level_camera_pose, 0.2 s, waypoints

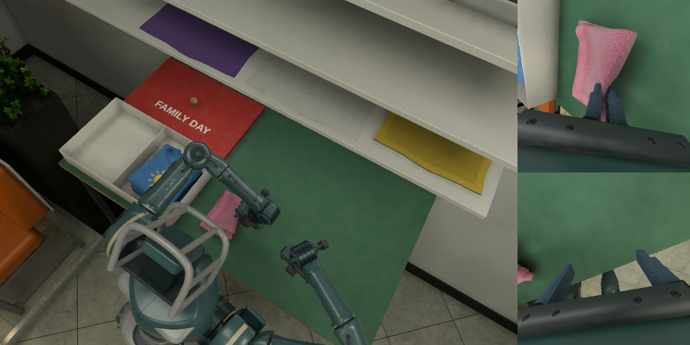R 188 1242 347, 4 100 9, 72 3 -70, 100. L -3 1350 570, -47 83 29, 71 55 -43, 8. Base. Camera 1420, 5 87 49, 100 -5 0
R547810337504600509572503430100 L499837393453583529571555457008 B500500500

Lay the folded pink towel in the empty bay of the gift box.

L498832393456586525575551458004
